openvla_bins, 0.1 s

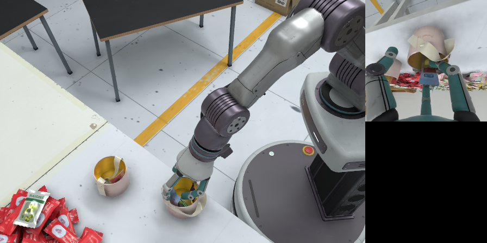R -7 147 746, -35 72 60, 12 67 -73, 55, tips 0 -61 123, 12 7 123, -24 14 124. Camera 751, 0 -60 -80

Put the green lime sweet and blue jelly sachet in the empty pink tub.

128 128 128 128 128 128 111 128 128 128 128 128 128 129 128 128
